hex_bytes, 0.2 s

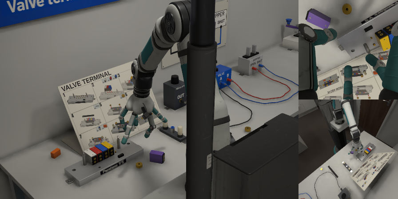R -69 798 1342, -12 99 4, -73 -11 67, 72, tips 0 -44 147, 111 -36 131, 26 35 147, -26 36 147, -111 -36 131. Base. Camera 935, -2 45 89, 100 3 0

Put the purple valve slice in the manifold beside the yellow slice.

6B46439029999406588B68008008007EC800815800800800800800800800800800800800800
